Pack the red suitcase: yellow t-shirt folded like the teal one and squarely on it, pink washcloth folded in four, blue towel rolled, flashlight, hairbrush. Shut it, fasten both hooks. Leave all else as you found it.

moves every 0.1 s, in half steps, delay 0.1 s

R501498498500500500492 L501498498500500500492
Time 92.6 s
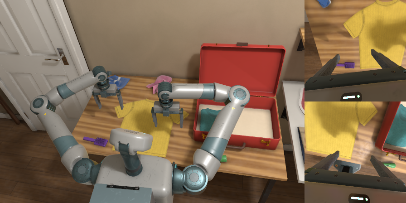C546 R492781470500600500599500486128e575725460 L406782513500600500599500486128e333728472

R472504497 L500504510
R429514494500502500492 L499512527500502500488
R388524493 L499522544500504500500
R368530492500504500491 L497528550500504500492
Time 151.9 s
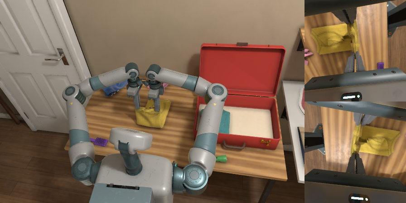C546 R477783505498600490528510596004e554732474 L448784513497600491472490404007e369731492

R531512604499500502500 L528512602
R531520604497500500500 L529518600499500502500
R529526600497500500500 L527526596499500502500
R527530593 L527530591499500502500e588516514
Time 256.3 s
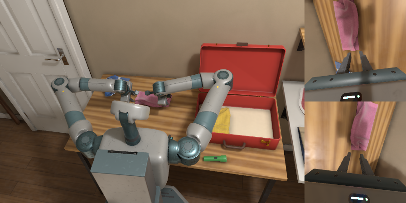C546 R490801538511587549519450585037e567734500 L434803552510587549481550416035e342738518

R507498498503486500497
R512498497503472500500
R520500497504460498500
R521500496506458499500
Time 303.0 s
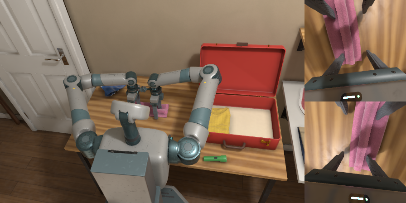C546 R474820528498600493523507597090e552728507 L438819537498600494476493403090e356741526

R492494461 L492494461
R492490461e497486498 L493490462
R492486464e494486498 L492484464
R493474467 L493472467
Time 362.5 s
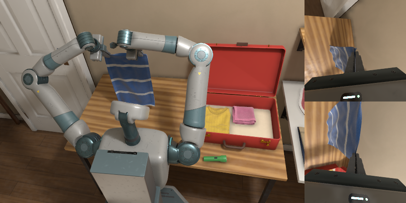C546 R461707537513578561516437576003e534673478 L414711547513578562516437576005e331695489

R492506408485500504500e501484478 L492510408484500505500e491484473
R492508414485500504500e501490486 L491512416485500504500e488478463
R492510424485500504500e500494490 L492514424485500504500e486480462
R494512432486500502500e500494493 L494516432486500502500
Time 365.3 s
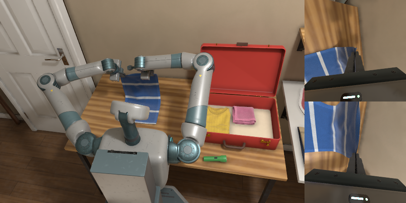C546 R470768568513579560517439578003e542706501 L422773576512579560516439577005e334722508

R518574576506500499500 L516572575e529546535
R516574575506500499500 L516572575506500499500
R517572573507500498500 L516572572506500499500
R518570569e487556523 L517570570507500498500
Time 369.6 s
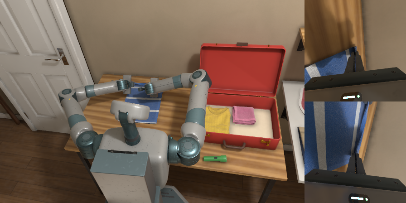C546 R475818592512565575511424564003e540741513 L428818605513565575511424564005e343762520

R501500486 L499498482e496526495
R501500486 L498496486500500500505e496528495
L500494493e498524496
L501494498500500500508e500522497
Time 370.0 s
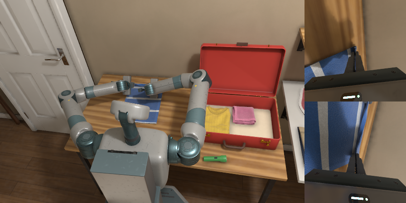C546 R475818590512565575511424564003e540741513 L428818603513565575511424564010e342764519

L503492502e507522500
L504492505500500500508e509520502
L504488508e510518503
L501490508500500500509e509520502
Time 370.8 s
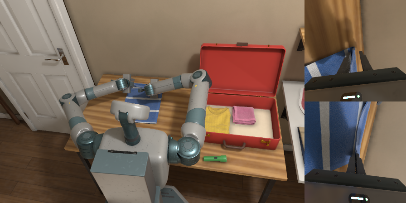C546 R475819589512565575511424564003e540741513 L428816605513565575511424564034e342770518

L497490480496500502500e501510498
L498490473493500502500e498500499
L497490465492500501500e494492498
L496492462492500501500
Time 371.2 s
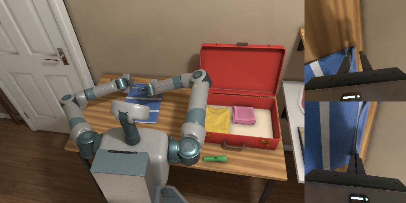C546 R475818589512565575511424564003e540741513 L428815603512566574512425565034e342772518

L496492469
L498494483496500502500
hold
hold
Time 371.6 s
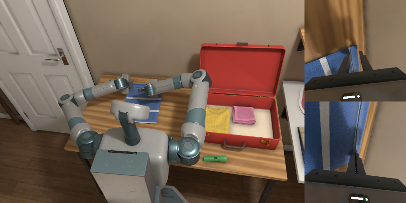C546 R475819589512565575511424564003e540741513 L427814598512569571512428568034e340770517

hold
hold
R502496504501500498507
R504494508500500500517
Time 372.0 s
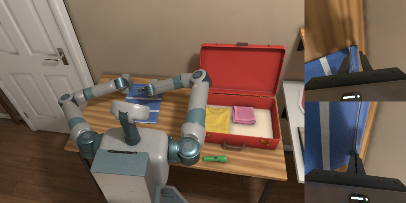C546 R475819589512565575511424564003e540741513 L427814598512570571513428569034e341770517

R503492510
R502494507500500500510 L501500498
R502490504
R502490501
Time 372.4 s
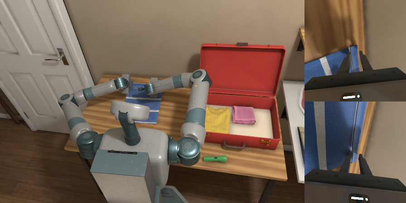C546 R475817591513565575511424564029e540741513 L427814598512570571513428569034e341770517

R502482497496500502500
R502476491490500503500
R499468484482500504500
R499464479476500505503
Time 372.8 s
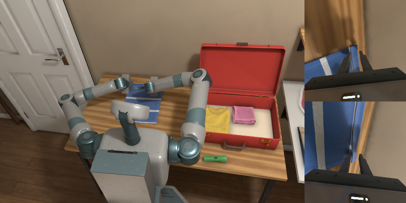C546 R475815591512566574511425565030e541739512 L427814598512570571513428569034e341770517

R498470483479500504500
hold
hold
hold
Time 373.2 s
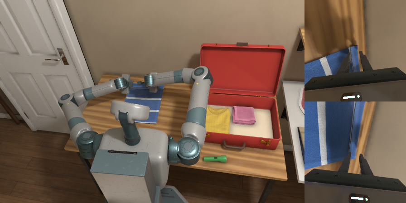C546 R475810589511574566513433573033e542734511 L427814598512570571513428569034e341770517

hold
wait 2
R502498497 L502496497
R505498496 L505496496 B500502500
R511498496 L511496496 B500504500
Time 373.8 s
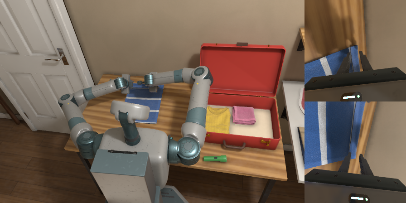C546 R475810589511575566513434574033e542734511 L427814598512570571513428569034e341770517

R516498495 L515498496 B500507500
R519498495e514494495 L519498495 B501508500
R525498494 L525498494 B501510500
R528498493 L528498493 B501512500
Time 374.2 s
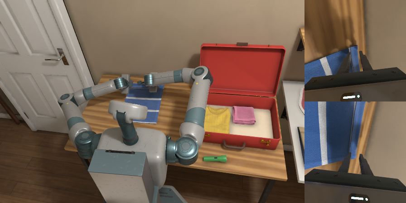C546 R475810589511575566513433574033e541734511 L427814598512570571512428569034e340771518

R532498491 L533498493 B500514500
R534498491 L534498491 B500515500
R537498491 L537498491 B501515500
R540498490 L540498490 B501516500
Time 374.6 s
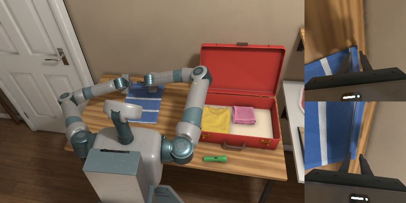C546 R474810588511575566513434574033e540733510 L426814598512570571513428569034e338771521

R542498491 L542498491e537500518 B501516500
R542498491 L543496490e537498518 B501517500
R543496490 L541494489e535498517 B501517500
R540498490 L540498490e536502515 B501517500
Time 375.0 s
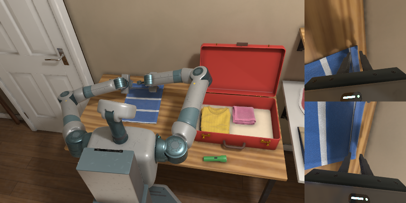C546 R474810589511575566513433574033e540733509 L426814598512570571513428568034e337772525

R540498490 L539500492 B500515500
R536498492 L536498492 B500514500
R534500491 L534498491 B500513500
R529498492 L530496490 B501512500
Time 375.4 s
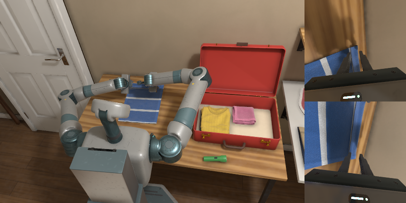C546 R475810588511575566513434574033e539733508 L426814598512570571513428569034e337772529

R525498494 L526498492 B501510500
R522498494 L522498494 B501508500
R516498495 L516498495 B500506500
R511498496 L512498497 B500504500
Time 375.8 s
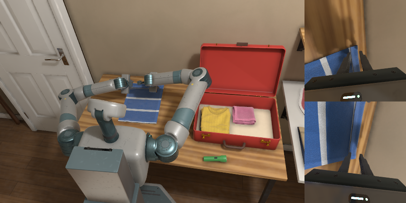C546 R475811589511575566513434574033e539733507 L427814598512570571513428569034e336772531

hold
R504498498
hold
hold
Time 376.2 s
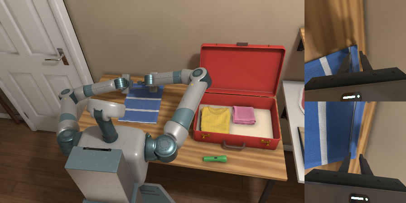C546 R475811588511575566513434574033e539733507 L427814598512570571513428569034e337773532

hold
hold
R501498506490500500500 L502494504488500503500e516502505
R500498513480500503500 L504490508475500503500e533502510
R500498517472500504500 L506488512464500505500
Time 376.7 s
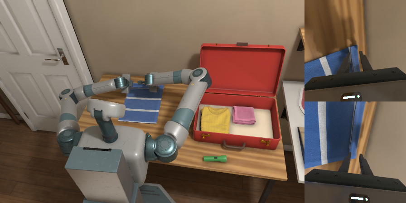C546 R475811589511576564513435575033e539733507 L427814598511572569513430571034e337773532

R500500517468500506500 L506490512461500505500
R498500516468500506500 L506490512461500505500
R499498514468500506500 L507492510462500507497
R500500513468500506500 L504492511464500505500
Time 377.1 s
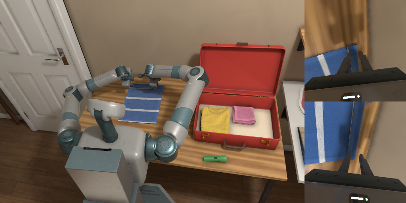C546 R475811592508587549515450586033e535731508 L428813600509586551515448584034e344770534

R500500513468500506500 L506496509464500505500
R500502513468500506500 L502498511464498505500
R502504511466500505497 L503500510465500506500
R501510508466500505497 L501506508465500506500
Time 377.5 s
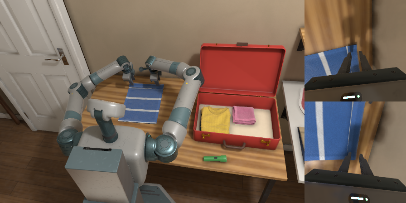C546 R475811595506595532516468593033e530733511 L429812603506595531516468593031e353765537

R501512508466500505500 L501508508465500506500
R500516507465500506500 L501512508465500506500
R500518507465500506500 L501516508465500506500
R501520506468500506500 L502518507468500506500
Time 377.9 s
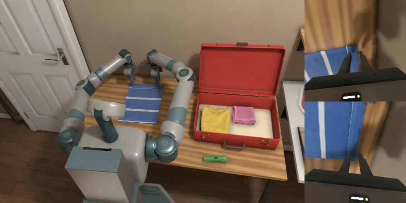C546 R476814597502599512517488598030e521738515 L429814605502599511517489598031e366762538

R500520503469500504500 L501518506471500505500
R500516500476500505500 L500514500478500506500
L498506499488500503500
hold
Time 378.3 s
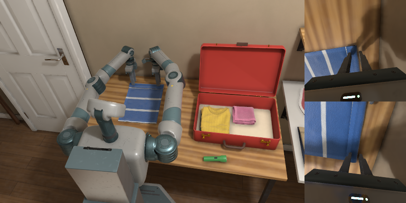C546 R476817598499600494517506598030e505745520 L430817606499600494517506598031e383758538

L498498496
hold
hold
hold
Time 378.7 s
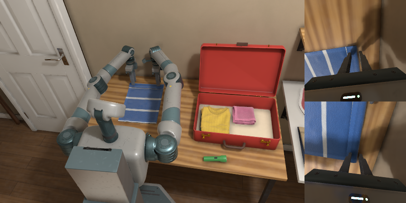C546 R476817598499600493517507598030e503746520 L430817606499600493517507598031e386757537

hold
R499496494 L498498493
hold
R499498494
hold
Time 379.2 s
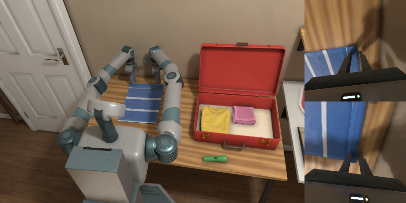C546 R476817598499600494517507598030e503746520 L429818606499600493517507598031e386757537

hold
R501500496 L498500496
R499506494 L498506496
R499514494 L498514493
R499520494 L498520493
R501522496 L499522494
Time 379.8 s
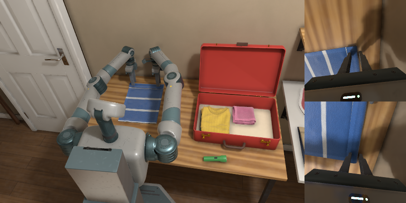C546 R476819597499600494517506598030e503747520 L429819606499600493517507598031e385758537

R499520494 L499518494
R499516494 L499516494
R499512494 L499512494
R501508496 L498508496
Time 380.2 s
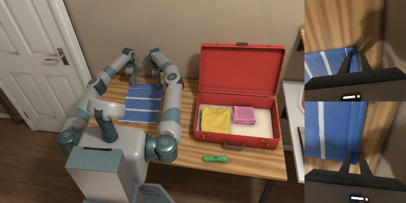C546 R476822597499600494517506598030e504749520 L429822605499600493517507598031e385760537

R501506496 L498506496
hold
R501504496
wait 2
R501504496498500499495 L499506494500500500494
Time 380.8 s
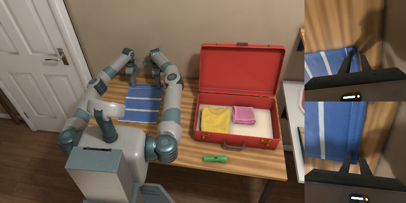C546 R476822597499600494517507598030e503749520 L429822605499600493517507598031e385760537

R499504494
R500504493500500500495 L499504492500500500493
R499504492 L499504492
R500504490500500500495 L497506490500500500495
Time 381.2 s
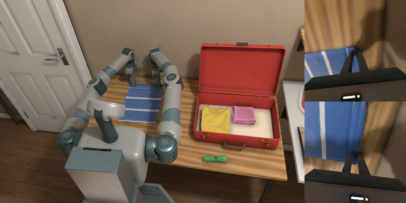C546 R476822597499600493517507598020e503749520 L429821605499600493517507598021e385760537

R498504489 L498506489
R498504489500500500494 L497506488500500500494
R498504489 L497504488
R500504490500500500497 L497504490500500500496
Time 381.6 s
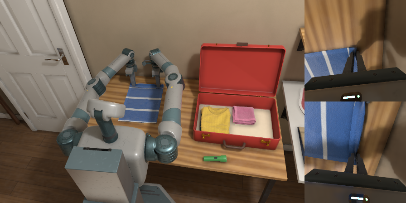C546 R475821596499600493517507598010e505748520 L429821604499600493517507598011e383761538

R498504489 L497504490
R500506490 L497506490
R498504489 L497506488
R498504489 L497504488
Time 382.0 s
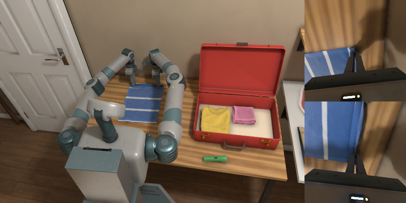C546 R475821595499600493517507598006e507748520 L429821603499600494517506598007e381761538

hold
hold
hold
hold
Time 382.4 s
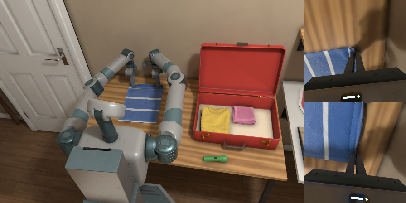C546 R475821594499600493517507598006e508748520 L429821602499600494517506598007e379762538

hold
R502492494512500497500 L498490496513500500500
R502478494528500493500 L499478494525500497500
R502468491538500493500 L498470493536500495500
R500466490540498493500 L497468490540498493500
R498474489539498495500 L497476490539498492500
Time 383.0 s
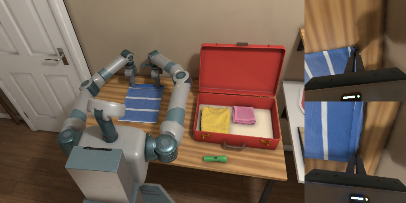C546 R475819594502600505517495598006e518744517 L429819602500600505517495598006e370764538

R498484489538498493500 L498484489536498492500
R498492489535500494500e547478478 L498492489535500494500
R498492489534500495500e536478482 L500494487535500494500
R498494486534500495500 L498494486535502494500
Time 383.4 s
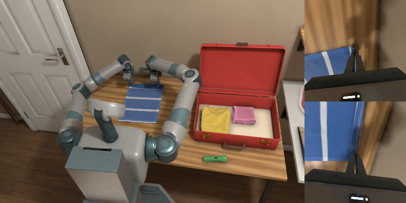C546 R475816592506596527516472595006e529738512 L428816601504596527516473595006e356768537

R499494484534500495500 L498494486533500493500
R498496483534500495500 L498496486532500494500e452518487
R498496486534500495500 L498496486532500494500e460520487
R498500486532500494500 L498500486534500495500e462522487
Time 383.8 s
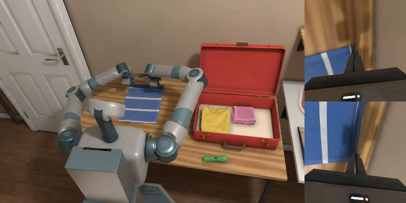C546 R475815590508589545515454588005e535735509 L428815599507589545514454588006e347772535

R498502486532500494500 L498502483534500495500e466534485
R496506485532500494500 L499506484534500495500e472550481
R498510483534500495500 L499508484532502494500e477570475
R498512483534500495500 L499512484532500494500e480584470
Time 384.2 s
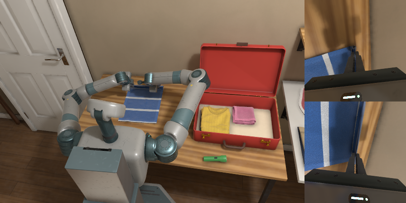C546 R475816588511578561513438577005e538736508 L428815596510578561513438577006e341776532

R498514483532500494500 L496514485532500494500e485588466
R498508489524498495500 L498510489524500495500e492568474
L499504492514500498500e496538485
R500500497
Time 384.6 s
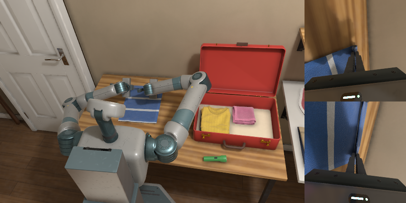C546 R474818586513566574511425565005e539741508 L428818594513566574511425565006e338789527

hold
hold
hold
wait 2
R500498500 L502498501
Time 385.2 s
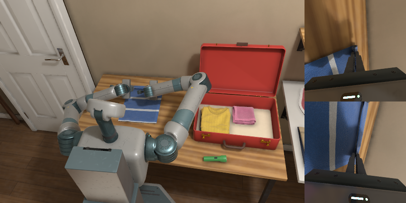C546 R474818586513564575510424564005e539742508 L428818594513565575511424564006e338791527

hold
hold
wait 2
R500498493 L499500492
R500498487500500500503 L498500489500500500503e502518494
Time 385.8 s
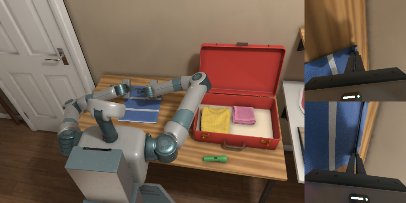C546 R474818586513564575510424564005e539742508 L428818594513565575511424564006e338791527

Le504526491
R499498494500502500508 L501498496500500500507e509528492
R500496503 L502494501e510524493
R499494504500500500507 L500494503500500500507e512520494
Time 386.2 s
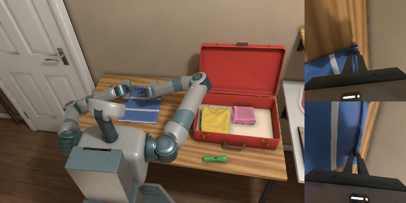C546 R474818585513564575510424564015e539742508 L428818593513565575511424564015e338794526

R501490506 L499490504e510514497
R500492500 L499490502e507504500
R499488492497500500500 L499488492497500500500
R497484478494500501500 L497484478494500501500
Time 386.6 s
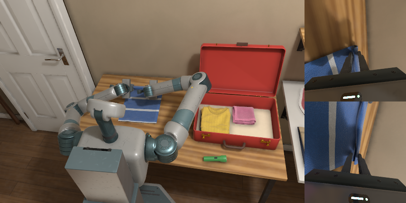C546 R474817586513565575510424564022e539741508 L428817594513565575511424564022e340796525

R497482468490500503500 L497482468492500501500
R497482465488500503494 L495480466489500502494
R497482478488500503500 L499480479488500503500
R498482493489500502493 L500482493489500502494
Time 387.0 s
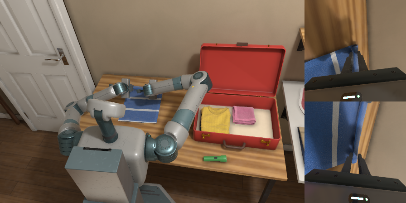C546 R474815582512568572511427567017e540739507 L427815590512568572511427567016e340795526

R498484509492500501500 L501484508490500503500
R503486520492500501497 L503486520492500501497
R504486531492500501500 L503484532492500501500
R505486539 L505486539e518478513
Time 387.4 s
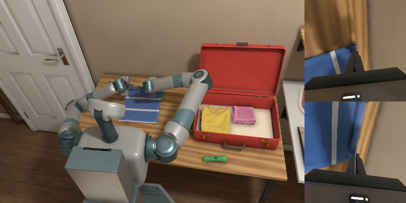C546 R473812582512572568512431571005e540736507 L427812590511572568512431571003e342792527

R504488531496500502500 L504490531494500501500e514480511
hold
L500496503500500500500
hold
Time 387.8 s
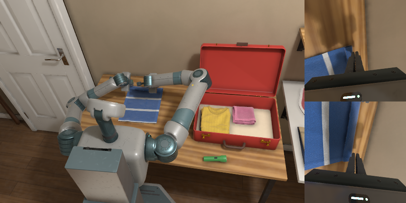C546 R474811588511574566512433573005e539735507 L428811596511575565513434574003e344789529

hold
hold
R503506520504500498500 L503504520504500501500
R505512536507500498500 L504508541508500499500
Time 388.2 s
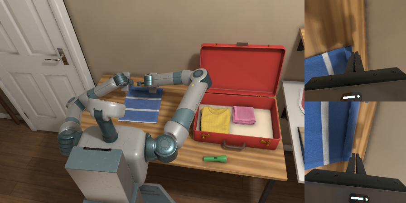C546 R474811588511574566512433573005e539735507 L428811596511575566512433573003e344789529

R506520545510500497500e483520512 L507516550508500499500
R505522539e483522512 L505520544507500498500
R503526525506500499500 L504524528506500499500
R502530514 L502526514
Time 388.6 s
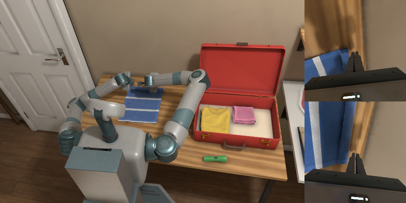C546 R475814594512572569512430571005e537737508 L429813603511572568512431571003e345790529

R501530506 L501528506
R499526502 L500526500
R499514494 L499514494
R498500486 L498502486e496500499
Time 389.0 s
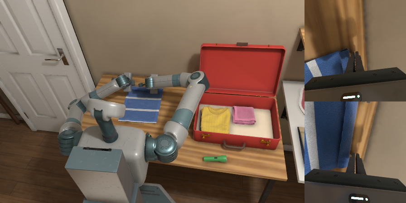C546 R475819596512571569512430570005e537741509 L429818605512571569512430570003e345793528

R498490476 L497490475
R495486466 L495486466
R495486461 L496486459
R495488456 L494488458
